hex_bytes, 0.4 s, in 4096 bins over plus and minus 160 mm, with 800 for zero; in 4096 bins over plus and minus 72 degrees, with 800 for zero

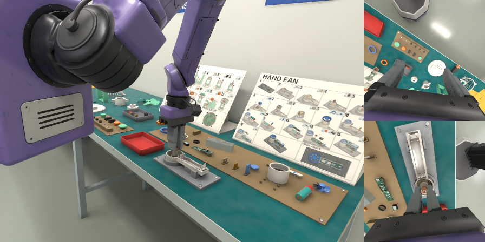R -2 283 635, 0 100 -1, -73 0 -68, 16. L -406 13 969, 0 100 0, -91 0 42, 94. Base. Camera 342, 2 31 95, 100 -6 0

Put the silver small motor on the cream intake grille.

8027FF8A1800800800EB5800800800800800800000800800800
